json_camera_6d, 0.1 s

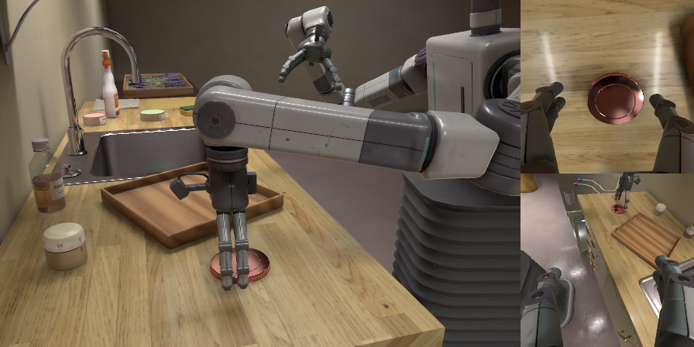R 131 -245 1119, -17 84 -52, -98 -19 1, 126, tips 0 -75 146, 12 74 147, -12 74 147. L -48 126 665, -1 94 34, -18 -33 93, 120, tips 0 69 145, 12 -68 147, -12 -68 147. Camera 376, 0 -94 -34
{"right": {"position": [0.131, -0.245, 1.119], "rotation": [0.092, -0.512, -0.854, -0.981, -0.192, 0.009], "gripper": 0.126, "thumb": [0.000, -0.075, 0.146], "index": [0.012, 0.074, 0.147], "middle": [-0.012, 0.074, 0.147]}, "left": {"position": [-0.048, 0.126, 0.665], "rotation": [-0.984, 0.054, -0.167, -0.175, -0.331, 0.927], "gripper": 0.120, "thumb": [0.000, 0.069, 0.145], "index": [0.012, -0.068, 0.147], "middle": [-0.012, -0.068, 0.147]}}

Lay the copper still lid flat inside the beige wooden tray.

{"right": {"position": [0.131, -0.245, 1.119], "rotation": [0.093, -0.513, -0.853, -0.981, -0.193, 0.009], "gripper": 0.126, "thumb": [0.000, -0.075, 0.146], "index": [0.012, 0.074, 0.147], "middle": [-0.012, 0.074, 0.147]}, "left": {"position": [-0.031, 0.123, 0.681], "rotation": [-0.983, 0.058, -0.175, -0.184, -0.331, 0.926], "gripper": 0.120, "thumb": [0.000, 0.069, 0.146], "index": [0.012, -0.069, 0.146], "middle": [-0.012, -0.069, 0.146]}}
